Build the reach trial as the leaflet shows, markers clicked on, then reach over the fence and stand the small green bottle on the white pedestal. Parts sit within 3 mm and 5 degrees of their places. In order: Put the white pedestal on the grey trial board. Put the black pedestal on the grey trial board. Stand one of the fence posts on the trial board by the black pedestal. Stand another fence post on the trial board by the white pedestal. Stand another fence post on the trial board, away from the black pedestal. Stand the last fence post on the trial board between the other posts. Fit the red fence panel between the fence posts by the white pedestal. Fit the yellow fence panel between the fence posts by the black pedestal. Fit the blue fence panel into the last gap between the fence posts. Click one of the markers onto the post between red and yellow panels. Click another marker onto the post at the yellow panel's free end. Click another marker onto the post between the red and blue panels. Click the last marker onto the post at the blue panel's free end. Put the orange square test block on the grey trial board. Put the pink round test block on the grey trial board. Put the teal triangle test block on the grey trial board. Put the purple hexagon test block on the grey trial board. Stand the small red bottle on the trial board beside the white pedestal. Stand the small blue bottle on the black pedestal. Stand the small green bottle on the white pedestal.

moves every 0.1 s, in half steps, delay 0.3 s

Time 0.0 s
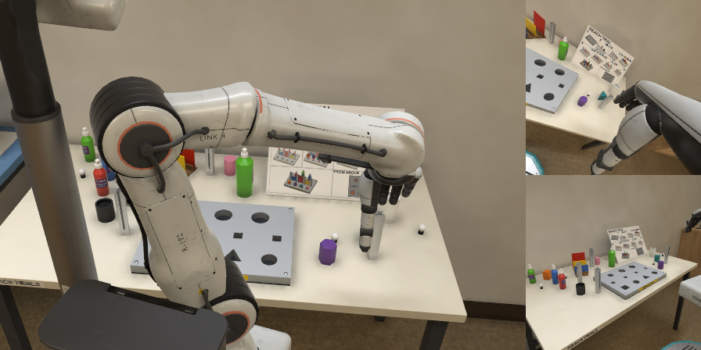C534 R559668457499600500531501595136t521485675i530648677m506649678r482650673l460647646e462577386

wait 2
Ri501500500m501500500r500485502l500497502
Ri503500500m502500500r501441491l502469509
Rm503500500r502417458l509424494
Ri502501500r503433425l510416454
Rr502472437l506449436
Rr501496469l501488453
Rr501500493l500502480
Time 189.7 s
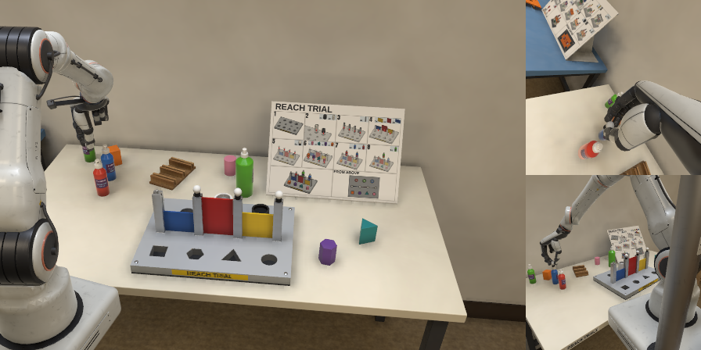C534 R373701589499600501453499588010t522548676i534580678m510579678r486561580l469560572e391588473

R579470423499508499500
R578474425497510500500
R576476423496510499500
R578478422496508499500
R578478422496508499500
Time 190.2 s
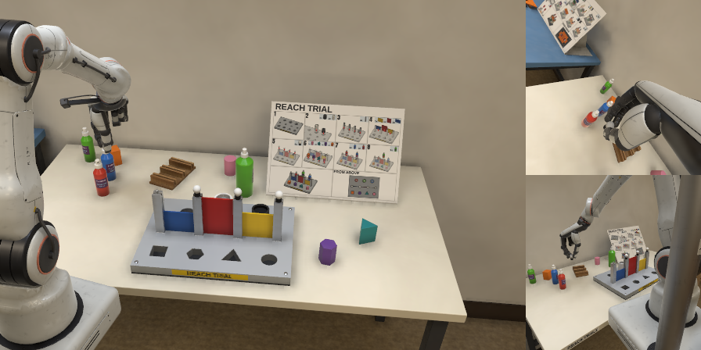C534 R393692570499600502461498592010t522548676i534580678m510579678r486561580l469560572e395578453

R579480423496508499500
R579484423497510497500
R581488422497510497500
R579494420496508499500
R574504426496506499500
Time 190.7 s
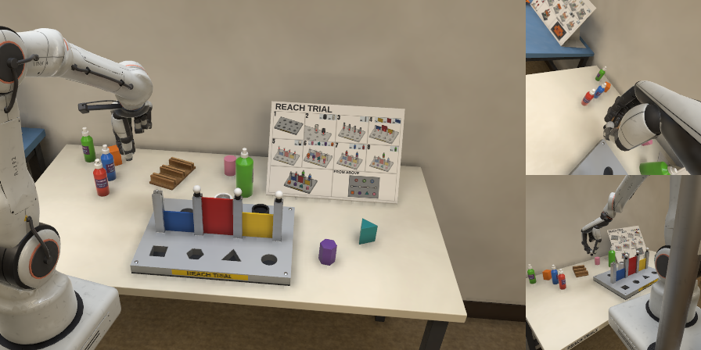C534 R416686548499600502470498595010t522548676i534580678m510579678r486561580l469560572e394574432

R560518441
R543530458
R523532477
R509530492
R503522497t502529489i496486494r499501499
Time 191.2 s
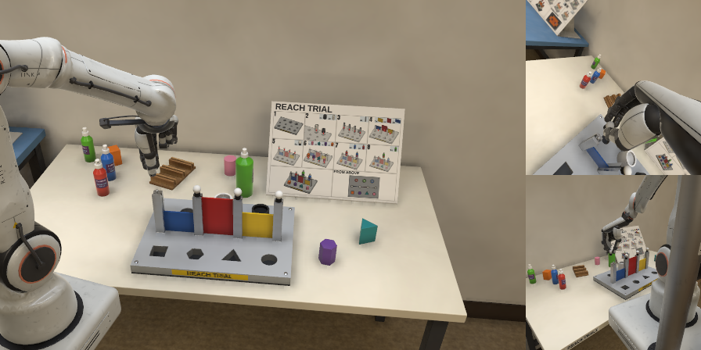C534 R433688531499600501475499597010t522548676i534580678m510579678r486561580l469560572e392574427

R501514499499502499500t501522493i497490496m498488494
R500508500
R499502499
Rt501523492
hold
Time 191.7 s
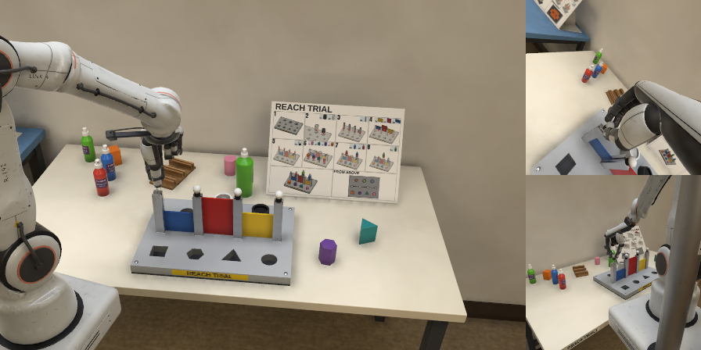C534 R434693530500600500475500597010t522548676i534580678m509579678r485561579l469560572e394574429

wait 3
R500500500
hold
hold
R499500499
hold
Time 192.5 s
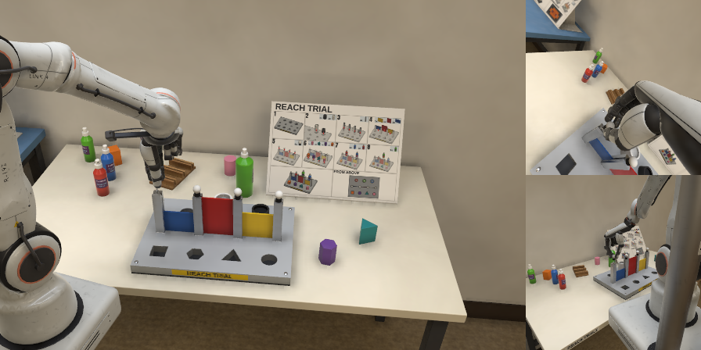C534 R434694530500600500475500597010t522548676i534580678m508579678r485561579l469560572e394574429

hold
R499500499
R497504497504500498500
R496508496
R496510496503500497500
R497510497t500522492
R500510497
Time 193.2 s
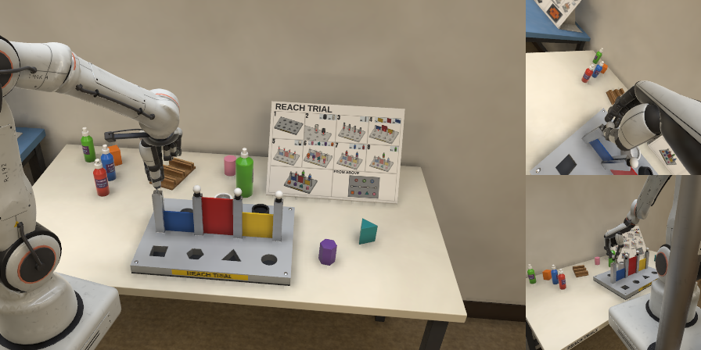C534 R433694530501600501475499597010t522548676i534580678m508579678r485561579l469560572e393574429

R501510499
R500512500
R500512500
R500510500
R500510497t501523493i498489496m500488494
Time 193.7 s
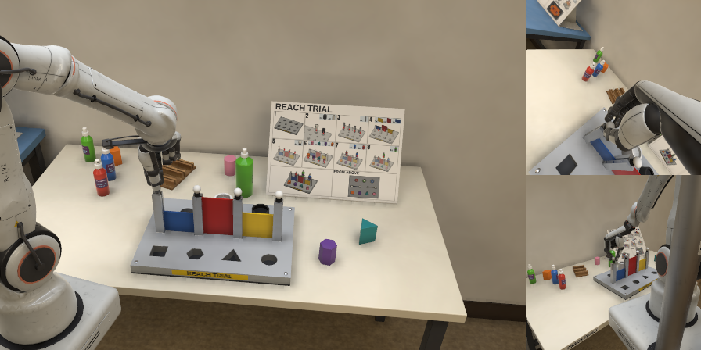C534 R433697529502600502475499597010t521548676i534580678m508579678r485561579l469560572e394574429

R500512497t501527491i497487495m500486493
Rt501531489i497485494m499484492
Rt502532488
hold
hold
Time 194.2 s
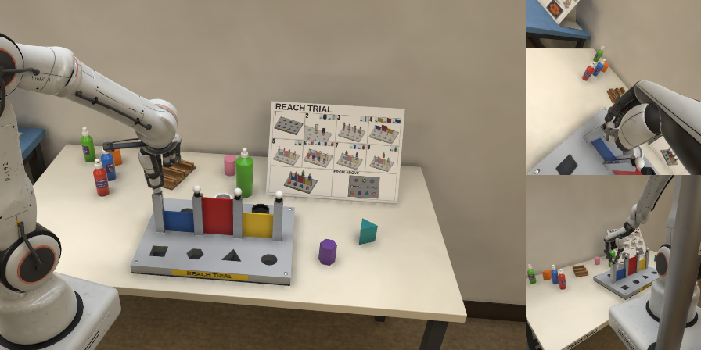C534 R433699530502600502475498597010t522548676i534580678m509578677r485561579l469560572e395574431

R500500500
hold
hold
hold
R500500500
